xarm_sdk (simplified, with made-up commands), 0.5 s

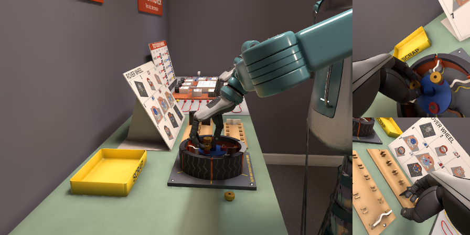R 381 -374 109, 0 0 -100, 94 34 0, 24, tips 15 27 124, 24 66 125, 6 66 125. L 448 78 79, 0 -1 -100, -95 -31 0, 17, tips 15 -31 124, 24 -63 125, 6 -63 124. Base. Camera 421 888 387, 13 -95 -27, -99 -13 -2
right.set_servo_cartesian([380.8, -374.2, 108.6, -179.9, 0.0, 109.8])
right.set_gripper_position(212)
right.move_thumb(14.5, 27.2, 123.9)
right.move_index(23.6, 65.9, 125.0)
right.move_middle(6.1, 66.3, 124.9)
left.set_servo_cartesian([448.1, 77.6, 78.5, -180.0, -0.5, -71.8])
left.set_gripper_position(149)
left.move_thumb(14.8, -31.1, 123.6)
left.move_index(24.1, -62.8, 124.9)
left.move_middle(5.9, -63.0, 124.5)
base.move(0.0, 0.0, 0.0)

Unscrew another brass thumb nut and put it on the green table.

right.set_servo_cartesian([381.0, -374.4, 108.4, -179.9, 0.0, 109.8])
right.set_gripper_position(213)
right.move_thumb(14.6, 27.0, 124.0)
right.move_index(23.6, 66.2, 125.0)
right.move_middle(6.1, 66.2, 124.8)
left.set_servo_cartesian([450.1, 77.6, 78.4, -180.2, -0.3, -101.7])
left.set_gripper_position(209)
left.move_thumb(14.4, -27.2, 123.9)
left.move_index(24.0, -66.0, 125.0)
left.move_middle(6.1, -65.6, 124.8)
base.move(0.1, 0.0, 0.0)
